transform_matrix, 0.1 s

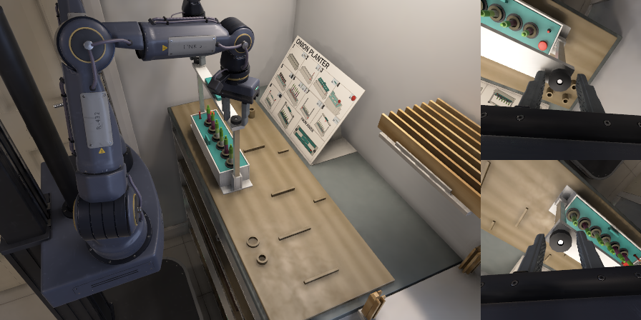R 421 -37 288, 0 0 -100, -67 74 0, 41. L 425 315 287, 0 0 -100, -36 93 0, 41. Base. Camera 144 -745 854, 28 67 -69, 93 -38 0
right matrix: -0.742 -0.670 0.002 0.421 -0.670 0.742 0.003 -0.037 -0.004 0.001 -1.000 0.288; gripper: 0.041
left matrix: -0.934 -0.356 -0.001 0.425 -0.356 0.934 0.001 0.315 0.001 0.002 -1.000 0.287; gripper: 0.041
base: 0.000 0.000 0.000

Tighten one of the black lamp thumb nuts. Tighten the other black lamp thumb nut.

right matrix: -0.597 -0.802 0.001 0.420 -0.802 0.597 0.002 -0.037 -0.002 0.001 -1.000 0.287
left matrix: -0.847 -0.532 -0.003 0.425 -0.532 0.847 -0.001 0.314 0.003 0.001 -1.000 0.286
